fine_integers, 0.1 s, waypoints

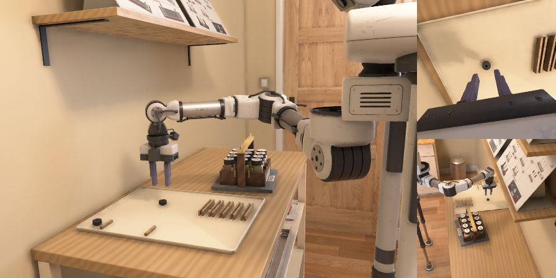R 766 -132 83, -1 0 -100, -100 -5 1, 34. Base. Camera 249 817 422, 34 -92 -19, -94 -34 -4
76560,-13178,8276,22731,-21614,-93,3406,0,0,0

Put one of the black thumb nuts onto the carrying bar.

76526,-13273,7476,22734,-21611,-96,3406,12,19,-1
